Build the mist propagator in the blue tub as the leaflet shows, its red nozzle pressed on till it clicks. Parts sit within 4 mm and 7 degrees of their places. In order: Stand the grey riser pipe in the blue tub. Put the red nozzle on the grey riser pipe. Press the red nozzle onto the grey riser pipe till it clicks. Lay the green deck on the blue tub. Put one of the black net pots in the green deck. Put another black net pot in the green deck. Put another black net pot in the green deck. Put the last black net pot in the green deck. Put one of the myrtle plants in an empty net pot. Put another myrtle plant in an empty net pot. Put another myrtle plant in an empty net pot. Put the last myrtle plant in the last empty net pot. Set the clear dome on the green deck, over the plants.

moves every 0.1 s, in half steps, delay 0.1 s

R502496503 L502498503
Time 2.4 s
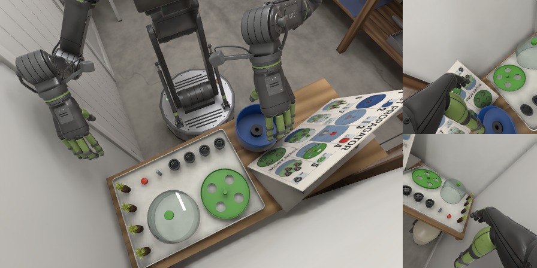C567 R413648316500600500530500405096t515488623i521606624m504606625r487607622l472604602e377652387 L530638317500600501470499595096t515512623i521394624m504394625r487393622l472396602e563622397

hold
R501498502i501500500r500489501l500498501
Ri502500500m501500500r500458494l502476507
Ri502500500m502500500r502437467l506446496
Rm502500500r503450448l507440468
Rl505462455
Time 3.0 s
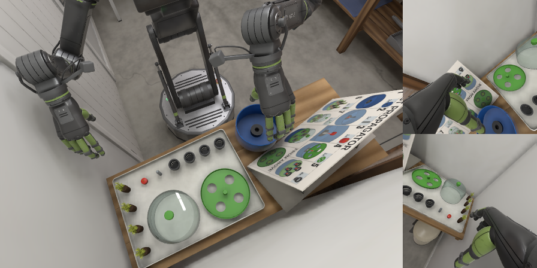C567 R413649316500600500530500405096t515488623i523605624m505606625r488561613l474576609e377652387 L530638317500600501470499595096t515512623i521394624m504394625r487393622l472396602e563622397

Rl501489465
Rl500500486
Rt500501500i500499500m500499500r500501495l500501494
R502500508t500512501i500485501m500488500 L502498508500502500500
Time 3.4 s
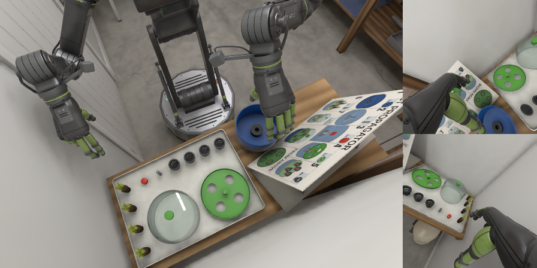C567 R413649316500600500530500405096t515488623i523606624m506606625r490539571l478538563e377652387 L530638317500600501470499595096t515512623i521394624m504394625r487393622l472396602e563622397

R502504515500498500500 L507500519500506500500
R502510522500496500500t500514501i501487500m500488500 L514504538500514500500
R502512527500496500500t500512500i501489500m500488500 L520508558500520500500
R503512528498496501500t500513500i500488500m500488500 L527510575500526500500
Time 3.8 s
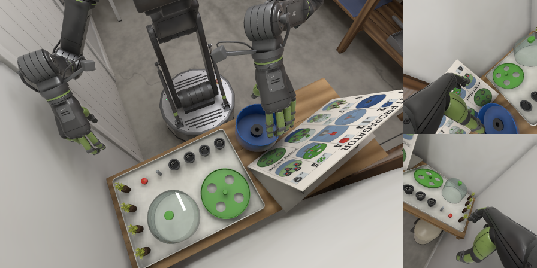C567 R413650318500600500531500405077t515501624i523590625m506594625r490540566l478539560e376653389 L531638321500600501475499597096t515512623i521394624m504394625r487393622l472396602e566623400

R503514528500494500500t500512500i500488500m500488500 L532512586500532500500
R502514527500494500500t500511500i500488500m500488500 L533514592500536500500
R502514527500496500500t500510500i500488500m500488500 L532514593500536500500
R502514527500496500500t500509500i500495500m500488500 L532514593501534502500
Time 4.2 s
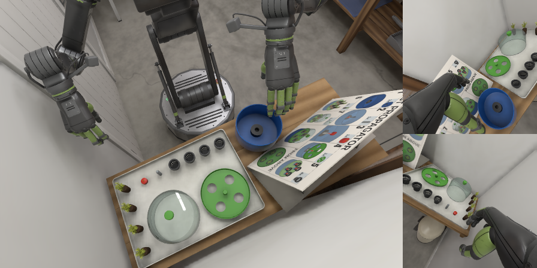C567 R413653324500600500535500406046t515516625i524575625m506579625r490540566l478539560e375656394 L537641338501600500497500600096t515512623i521394624m504394625r487393622l472396602e579629415

R501514528500496500500t500509500i500495500m500495500 L532514593501534502500
R501514528500496500500t500503500m500496500 L531512592502536499500
R502514527500496500500i500499500m500499500 L531512592502536499500
R501514525500496500500t501510497i499494498m500492498r500500498l500501499 L532514590501534502500
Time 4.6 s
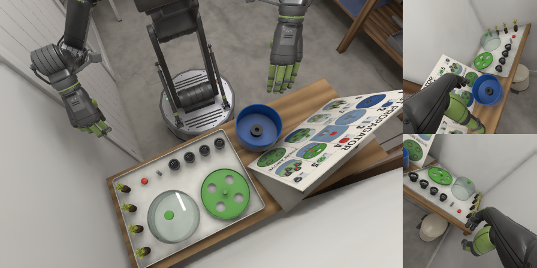C567 R413657329500600500538500407027t515526625i524567626m506568626r490540566l478539560e374658401 L544644358500600500523500597096t515512623i521394624m504394625r487393622l472396602e590630436

R501514525500496500500t500502500i500499500m500499500r500500499 L532516590501534502500
R502514527500494500500t501511497i499494499m500495498r500500498l501500498 L530514587502534499500e530446613
R501514528t499497501i500503501m500503501r500500501l501500501 L527512578502530499500
R499514524500496500500 L520508558501522502500
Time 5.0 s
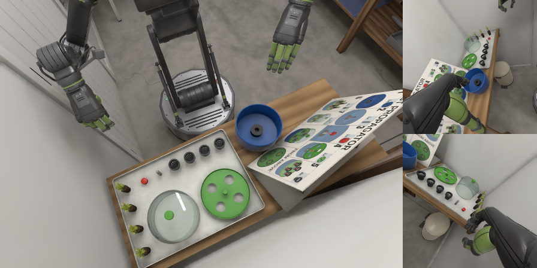C567 R414660335500600500541500409018t516531623i523564625m506564625r490540565l479539559e374660407 L550647377500600500547500588096t515512623i521394624m504394625r487393622l472396602e598622461

R498512520500496500500l500500501 L511504538501514502500
R499508514 L505502520500508500500
hold
hold
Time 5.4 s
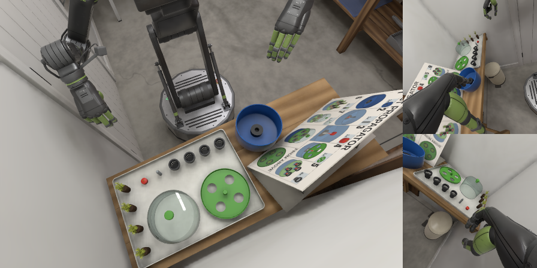C567 R414663339500600500543500410023t515528624i523566625m506566625r490540566l479539560e373661412 L553649386500600499557501582096t515512623i521394624m504394625r487393622l472396602e600612473

hold
L499498503 B503503499
B510510498
B521519495
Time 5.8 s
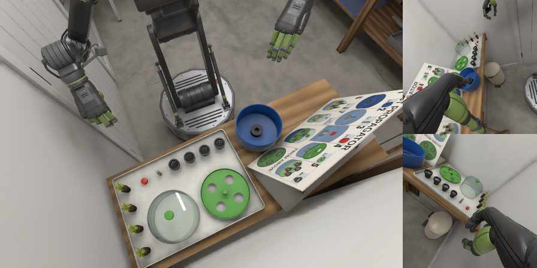C567 R414663339500600500543500410024t515528624i523566625m506566625r490540566l479539560e374661412 L554649386500600499557500582096t515512623i521394624m504394625r487393622l472396602e600611473

B531527493
B538534491
B543539491
B546542490
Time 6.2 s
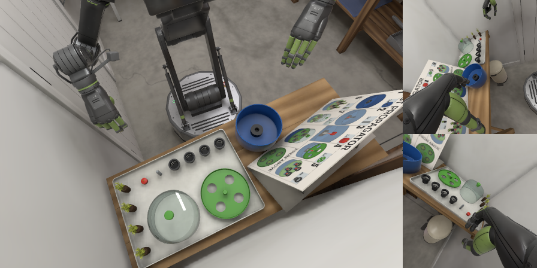C567 R425663332500600500541500409024t515528624i523566625m506566625r490540566l479539560e387661405 L566649377500600499559500581096t515512623i521394624m504394625r487393622l472396602e614611462

B546541490
B542537490
B537533491
B529526493
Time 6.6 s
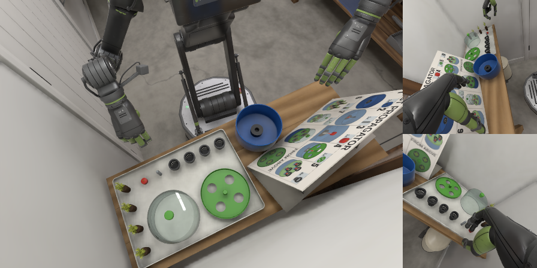C567 R445663320500600500539500408024t515528624i523566625m506566625r490540566l479539560e408661395 L587649360499600500561501579096t515512623i521394624m504394625r487393622l472396602e637611444

B520518495
R494498506 B510509498
hold
hold
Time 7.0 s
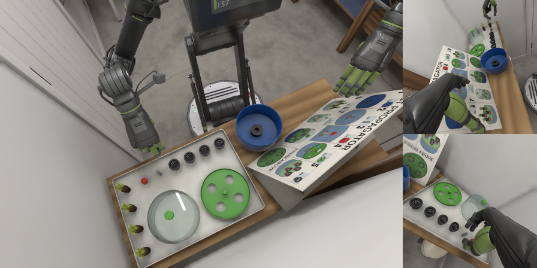C567 R454663313500600500537500407024t515528624i523566625m506566625r490540566l479539560e418661390 L597649351499600500563501578096t515512623i521394624m504394625r487393622l472396602e648611435

hold
hold
hold
hold
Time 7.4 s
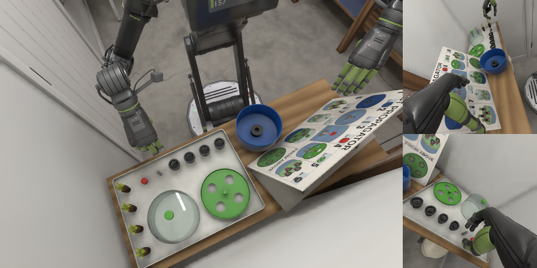C567 R453663314500600500537500407024t515528624i523566625m506566625r490540566l479539560e418661390 L595649353500600500563500578096t515512623i521394624m504394625r487393622l472396602e648611436

L500498500
hold
hold
R496498498
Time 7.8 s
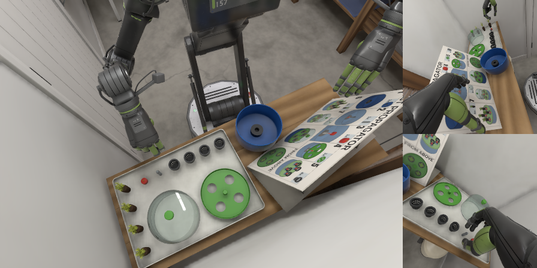C567 R454663314500600500537500407024t515528624i523566625m506566625r490540566l479539560e418661389 L596649352500600500563500578096t515512623i521394624m504394625r487393622l472396602e648611435

R495500489
R490516476500498500500
R485536465
R483556457500498500500
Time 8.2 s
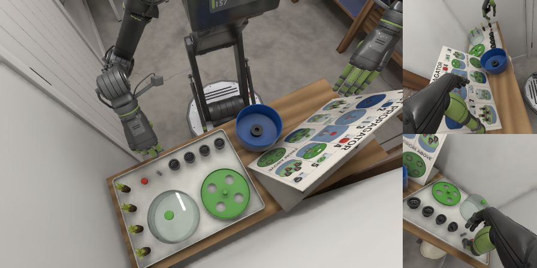C567 R453665311500600500538500407024t515528624i523566625m506566625r490540566l479539560e418661388 L596649352500600500563501578096t515512623i521394624m504394625r487393622l472396602e648611435

R481566450
R481566453498498501500
R483558461498498501500
R490542476
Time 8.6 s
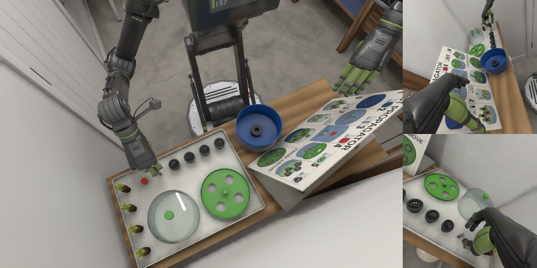C567 R449678301500600500539501408024t515528624i523566625m506566625r490540566l479539560e419662388 L596649352500600500563500578096t515512623i521394624m504394625r487393622l472396602e648611435

R494524487
R498510497
hold
hold
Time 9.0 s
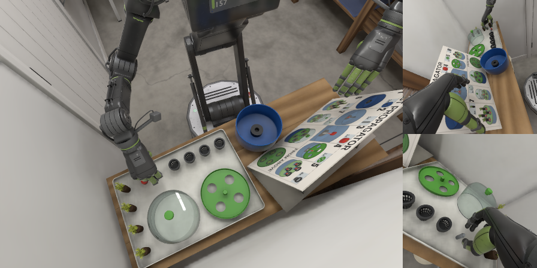C567 R447685297500600500540500408024t515528624i523566625m506566625r490540566l479539560e421663387 L596649352500600500563500578096t515512623i521394624m504394625r487393622l472396602e648611435

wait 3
R499496503
hold
hold
R498498501
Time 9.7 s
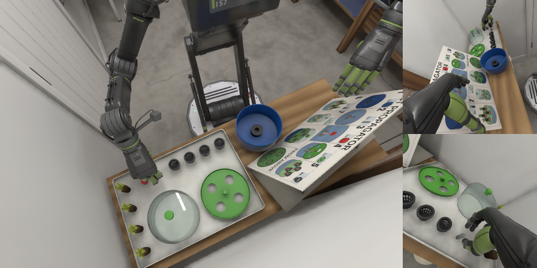C567 R447684297500600500540500408024t515528624i523566625m506566625r490540566l479539560e420663387 L596649352500600500563500578096t515512623i521394624m504394625r487393622l472396602e648611435

hold
R498500501499498498500
R499504503
R501512502
R501524502
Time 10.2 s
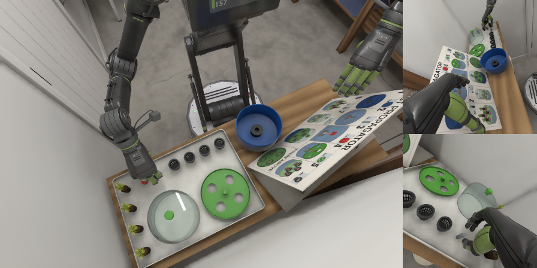C567 R447685297500600500540500409024t515528624i523566625m506566625r490540566l479539560e420663388 L596649352500600500563500578096t515512623i521394624m504394625r487393622l472396602e648611435

R499530503
R499526503
R498518501
R500508500
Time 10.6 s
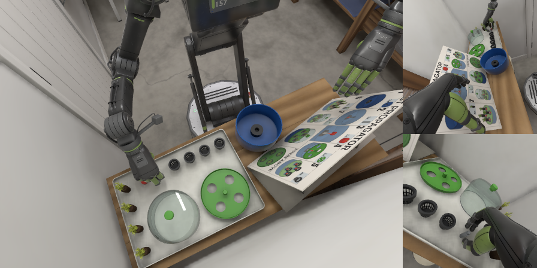C567 R447691297500600500540500409024t515528624i523566625m506566625r490540566l479539560e422664390 L596649352500600500563500578096t515512623i521394624m504394625r487393622l472396602e648611435

hold
hold
Rt500505500i500495500m500495500
hold
Ri500494500m500494500
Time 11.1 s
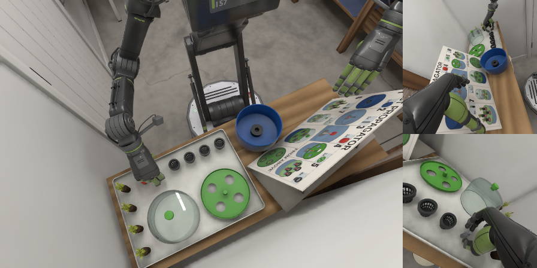C567 R447692297500600500540500409022t515529624i523565626m506565626r490540566l479539560e422664390 L596649352500600500563500578096t515512623i521394624m504394625r487393622l472396602e648611435

Rt500504500i500494500m500494500
Rt500504500i500494500m500494500
Rt500504500i500494500m500494500
Rt500504500i500494500m500494500
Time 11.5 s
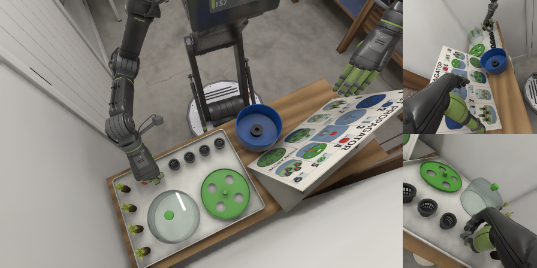C567 R447692297500600500540500409008t515534624i523558626m506557626r490540566l479539560e422664390 L596649352500600500563500578096t515512623i521394624m504394625r487393622l472396602e648611435

Rt500501499i500498499m500499499
Rt501505498i499497498m500498498r500500499l500500499
Rt501509497m500498498r500500497l500500497
Rt501508498
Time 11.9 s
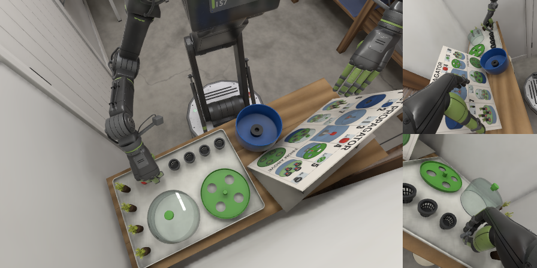C567 R447692297500600500540500409005t515535624i524555626m506555625r490540566l479539559e422664390 L596649352500600500563500578096t515512623i521394624m504394625r487393622l472396602e648611435

Ri499496499r500500497l501500497
Rm500497499r500500497l501501498
Rr500500497l501501498
Rr500500497l500500498
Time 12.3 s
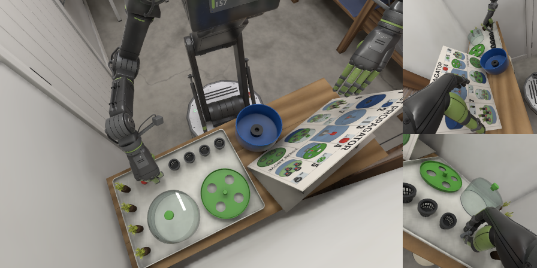C567 R447692297500600500540500409004t515536624i524556626m506555625r490540562l479540556e422664390 L596649352500600500563500578096t515512623i521394624m504394625r487393622l472396602e648611435

R499496503
R499486503r500501498l500501498
R499472503
R507448503500498500500e497494483
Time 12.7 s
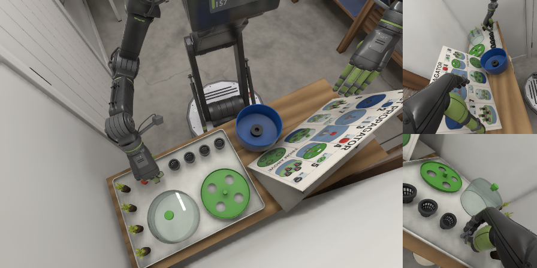C567 R447691297500600500540500409004t515536624i524555626m506555625r491540559l479540554e422664390 L596649352500600500563500578096t515512623i521394624m504394625r487393622l472396602e648611435

R519430507r499501499
R544426518500494500500
R569434528500490500500
R582446534500488500500
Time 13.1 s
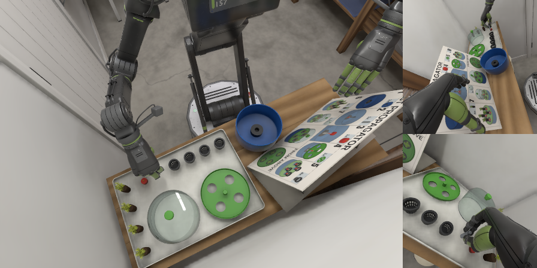C567 R452678299500600500543500409004t515536624i524555626m506555625r490541558l479541553e421663386 L596649352500600500563500578096t515512623i521394624m504394625r487393622l472396602e648611435

R590458536502488499500
R594468538502488499500
R595476540500488500500e540514473
R596482542499486498500e548518475
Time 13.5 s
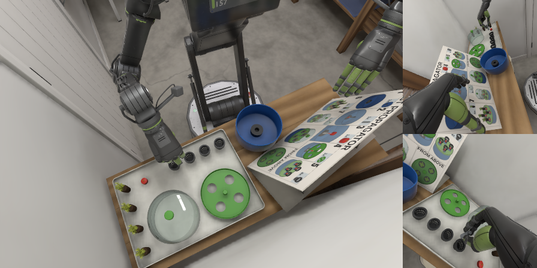C567 R471669307500600500550500414004t515536624i524555626m506555625r490542558l479541553e425663380 L596649352500600500563500578096t515512623i521394624m504394625r487393622l472396602e648611435

R597484539501486497500e551516473
R597488539502488499500
R597492539500488500500
R595496540500486500500
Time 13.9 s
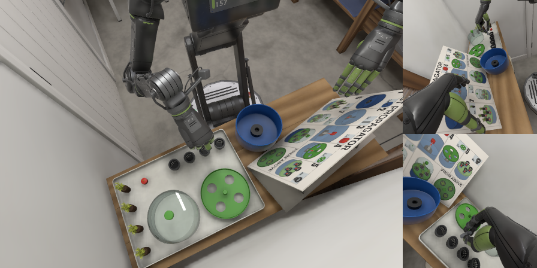C567 R490666314500600500557500418004t515536624i524555626m506555625r490542558l479541553e436667374 L596649352500600500563500578096t515512623i521394624m504394625r487393622l472396602e648611435

R596500542499486498500
R595506540501488497500
R595514540502488499500
R592524539500486500500
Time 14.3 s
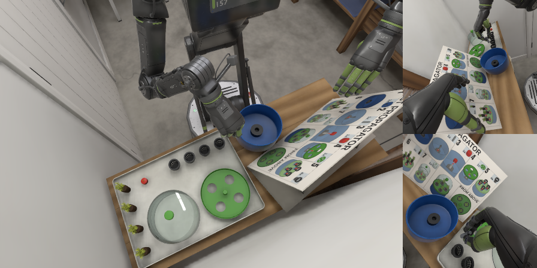C567 R514667323500600500566500425004t515536624i524555626m506555625r490542558l479541553e449669370 L596649352500600500563500578096t515512623i521394624m504394625r487393622l472396602e648611435

R587534538499488498500e532504499
R568548531499490498500e510502505
R546556521e503508517
R525550513501496497500
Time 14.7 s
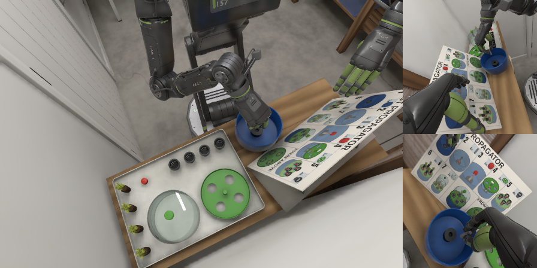C567 R531673330499600500572500430004t515536624i524555626m506555625r490542558l479541553e457670370 L596649352500600500563501578096t515512623i521394624m504394625r487393622l472396602e648611435

R506534506
R498514501
R498504501500500500500
hold
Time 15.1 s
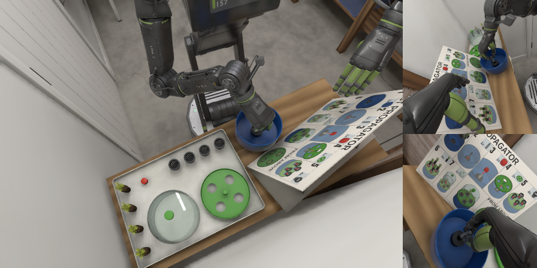C567 R536682332500600500573500432004t515536624i524555626m506555625r490542558l479541553e456672373 L596649352500600500563501578096t515512623i521394624m504394625r487393622l472396602e648612435

hold
R494504501498500497500
R492510502497500495500
R492516502
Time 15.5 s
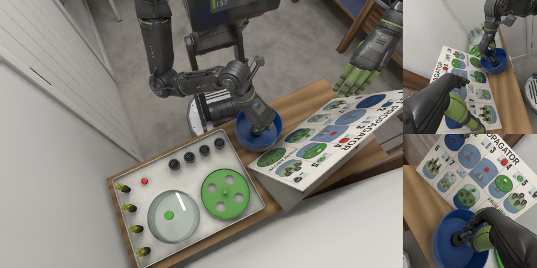C567 R536683332501600499573499432004t515536624i524555626m506555625r490542558l479541553e456672374 L596649352500600500563501578096t515512623i521394624m504394625r487393622l472396602e648612435

R496520500496500498500
R497522499
R498518501
R498516501
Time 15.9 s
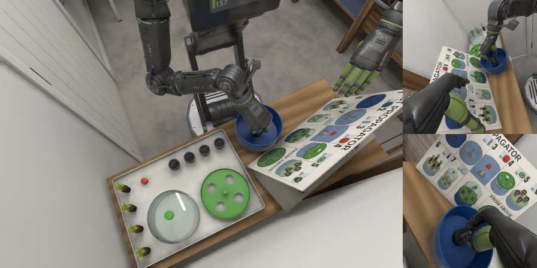C567 R535687332503600497573496432004t515536624i524555626m506555625r490542558l479541553e452672377 L596649352500600500563501578096t515512623i521394624m504394625r487393622l472396602e648612435

R497514502
R497508502
hold
hold
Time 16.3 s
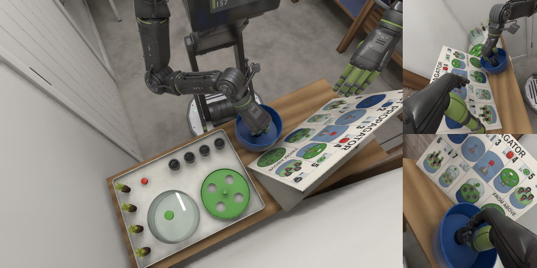C567 R535690332503600497573496432004t515536624i524555626m506555625r490542558l479541553e451673378 L596649352500600500563501578096t515512623i521394624m504394625r487393622l472396602e648612435

hold
Rt500503499i500498499m500498499
Rt500501500i500499500m500499500
Rt500498500i500502500m500502500
Rt500496500i500504500m500505500
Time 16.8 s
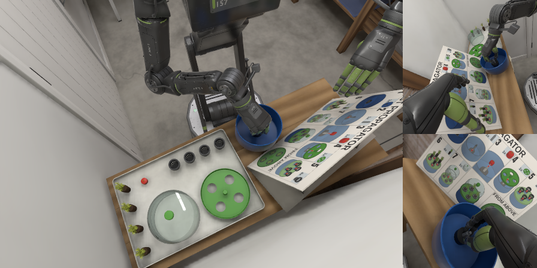C567 R535691332503600497573496432005t515535624i524556626m506555626r490542558l479541553e451673378 L596649352500600500563501578096t515512623i521394624m504394625r487393622l472396602e648612435

Rt500491500i500511500m500511500r500500502l500500502
Rt500493500i500510500m500510500r500499504
Rt500497500i500505500m500505500l501497503
Rr500500504l501498503
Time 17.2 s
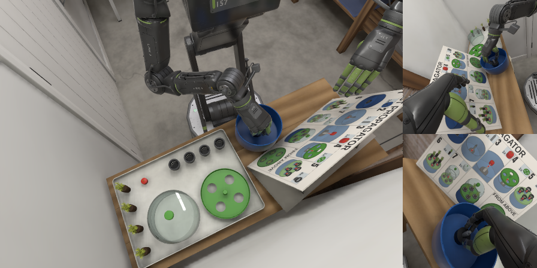C567 R535691332503600497573496432023t515527624i524566626m506566626r490541561l478541554e451673378 L596649352500600500563501578096t515512623i521394624m504394625r487393622l472396602e648612435

R498490501r500501503l500499504
R498478501r500500502
R493458497t500494500i500506500m500506500r500500502l500500502
R485438495
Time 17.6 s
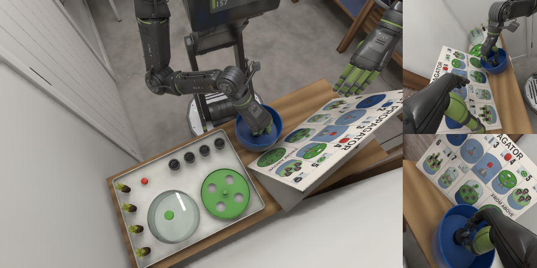C567 R535687332503600497573496432023t515528624i524566626m506566626r490541564l478539559e452673377 L596649352500600500563501578096t515512623i521394624m504394625r487393622l472396602e648612435

R461432486
R429446473r500499501
R405466464501498502500
R396484461
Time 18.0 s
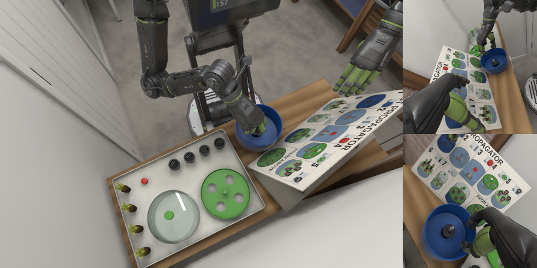C567 R525675328503600497574496432034t515522624i524571626m506571626r490540566l478539559e449670372 L596649352500600500563501578096t515512623i521394624m504394625r487393622l472396602e648612435

R395494459503498501500
R398500460
R398506460501498502500
R395510459e426466525
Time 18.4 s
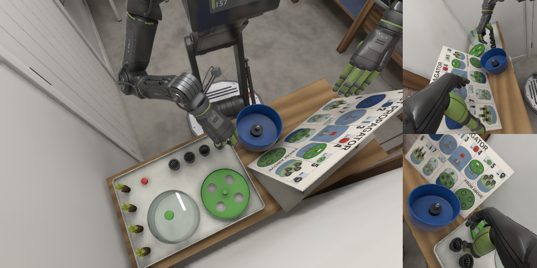C567 R503674319502600499575498433034t515522624i524571626m506571626r490540566l478539559e431664372 L596649352500600500563501578096t515512623i521394624m504394625r487393622l472396602e648612435

R395512459e435466528
R398514460500498500500e440466525
R398516460e447466521
R398518460501498502500e455468518
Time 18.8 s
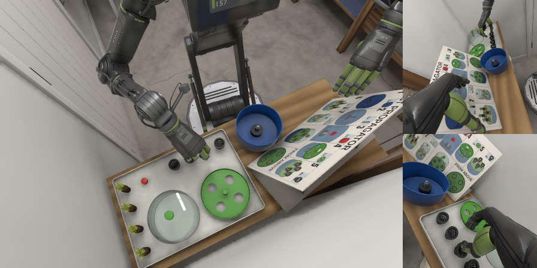C567 R480677310502600499576498435034t515522624i524572626m506571626r490540566l478539559e416656378 L596649352500600500563500578096t515512623i521394624m504394625r487393622l472396602e648611435

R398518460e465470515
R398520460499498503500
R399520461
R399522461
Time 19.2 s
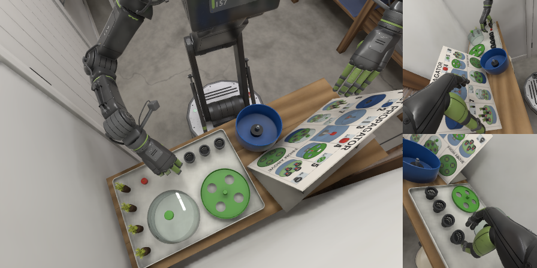C567 R458682301501600499577499436034t515522624i524572626m506571626r490540566l478539559e407650381 L596649352500600500563501578096t515512623i521394624m504394625r487393622l472396602e648611435

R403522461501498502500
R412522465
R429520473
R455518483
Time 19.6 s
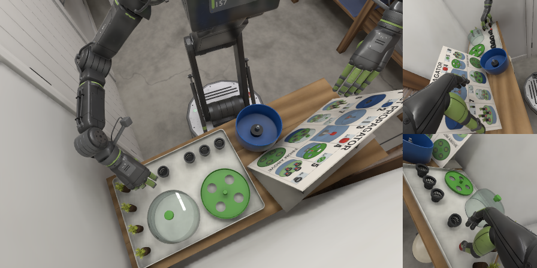C567 R438687292501600500577499437034t515522624i524572626m506571626r490540566l478539559e404646379 L596649352500600500563500578096t515512623i521394624m504394625r487393622l472396602e648611435

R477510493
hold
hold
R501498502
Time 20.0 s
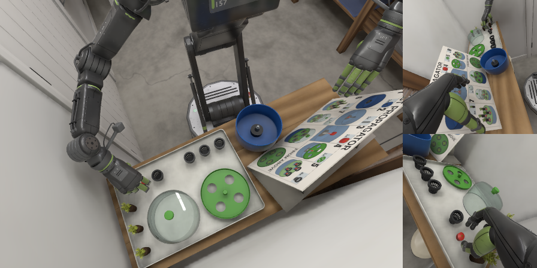C567 R434689291501600500577499437034t515522624i524572626m506571626r490540566l478539559e405645378 L596649352500600500563500578096t515512623i521394624m504394625r487393622l472396602e648611435

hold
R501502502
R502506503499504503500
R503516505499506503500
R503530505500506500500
